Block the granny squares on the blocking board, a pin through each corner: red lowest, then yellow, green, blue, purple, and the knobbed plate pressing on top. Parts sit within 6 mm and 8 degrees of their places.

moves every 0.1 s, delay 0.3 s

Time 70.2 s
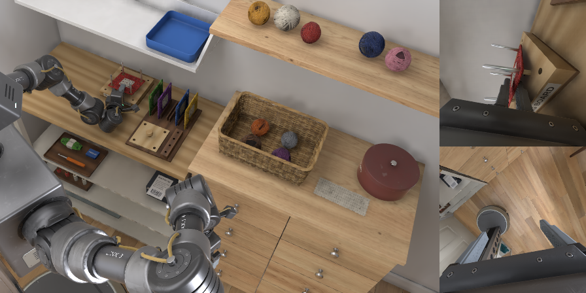C553 R513774368500600500568500427110e505678312 L433843579509515599495599486013e378777526

L499498485
L499496475
L500495467499500498511
L508493463497499492500
L518493462495499485500
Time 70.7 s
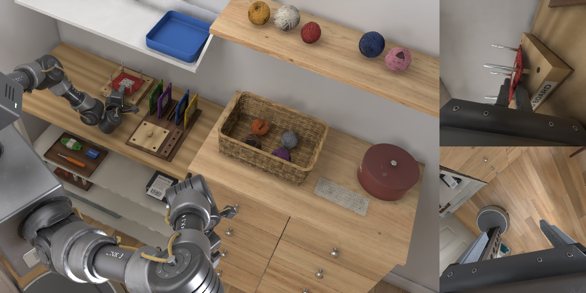C553 R513774368500600500568500427110e505678312 L433843577509515598495599486013e378776526

L529492462493498478500
L537491462491497473500
L543490463490497470500
L546489466490497470500
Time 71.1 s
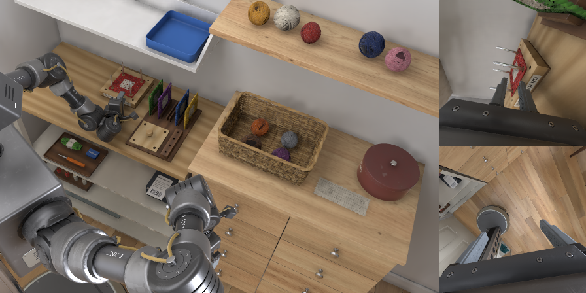C553 R513774368500600500568500427110e505678312 L435841563510517598504598482024e381774526

L550487470491498470500
L553486473491498470500
L554488477490498470500
L552490480490498470500
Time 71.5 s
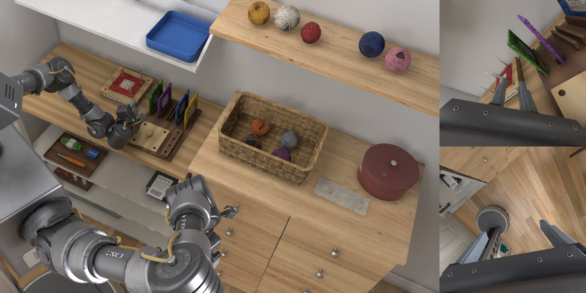C553 R513774368500600500568500427110e505678312 L451837549515525596541586471024e389775522

L551493482490498470500
L549495482491498470500
L544499483491498471500
L540501485491498472500e518518469
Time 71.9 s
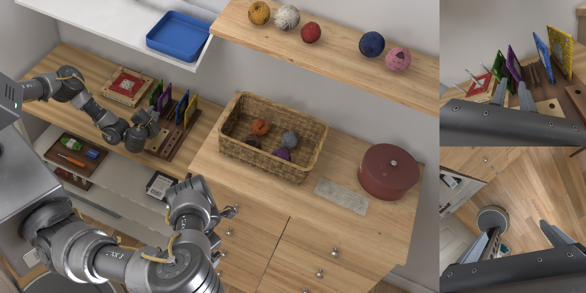C553 R513774368500600500568500427110e505678312 L472832540523531592572558463024e398778515

L533502488492498476500
L525502491494499481500
L516501494497500488500
L509501497498500493500
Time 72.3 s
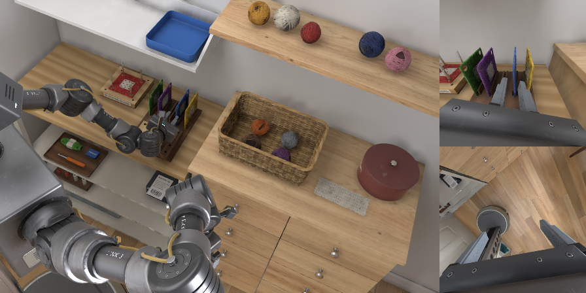C553 R513774368500600500568500427110e505678312 L489831533532532589590521461024e406784504

L503501499
hold
hold
hold
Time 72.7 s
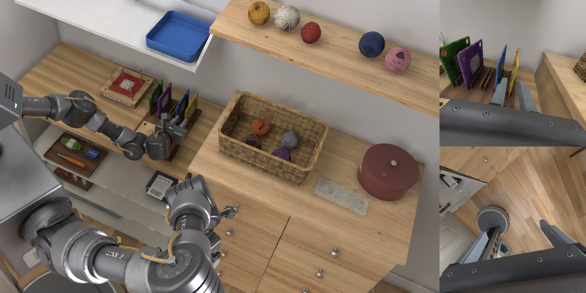C553 R513774368500600500568500427110e505678312 L497832530537531588592501461024e409788497

hold
L502502504500500500493
L504504509
L506508515
L507510518500501500500
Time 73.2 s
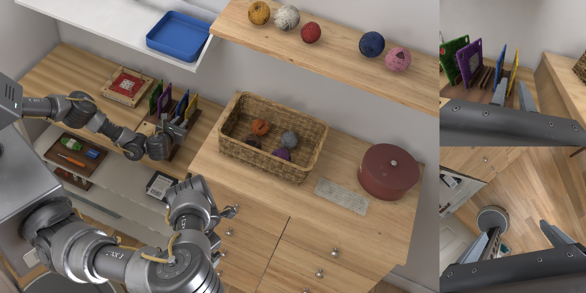C553 R513774368500600500568500427110e505678312 L497832530537531588592500461024e409788496

L507511519
L507510516
L504507510
L503503505500500500483
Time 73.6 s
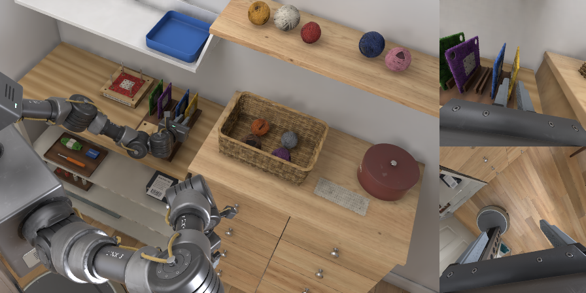C553 R513774368500600501568500427110e505678312 L500835536537531588592500461017e410789494

hold
hold
hold
L499498500
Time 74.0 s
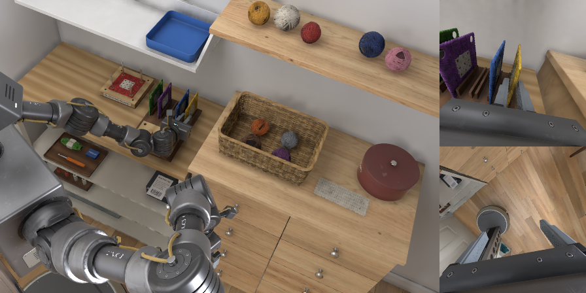C553 R513774368500600500568500427110e505678312 L502838540537531588592500461014e412790491

L498493498
L498486495
L496476490
L494467487
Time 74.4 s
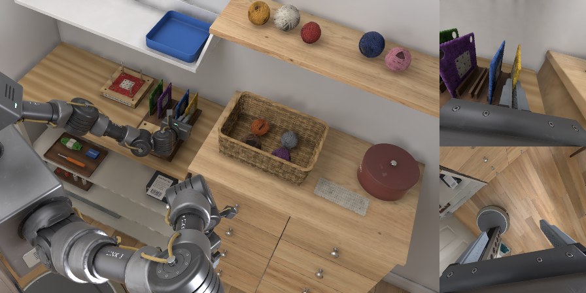C553 R513774368500600500568500427110e505678312 L501837540537531588592500461005e412790491

L493457486
L492452488501500501500
L488448493502500504500
L482449499503500508500
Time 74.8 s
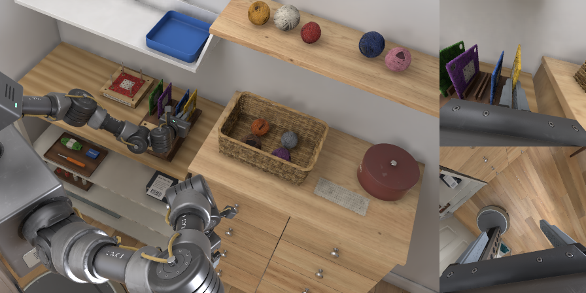C553 R513774368500600500568500427110e505678312 L500827535538531587592500461005e410787497

L472457509506499514500
L463470518508499519500
L456484528511499524500
L453496533512500527500
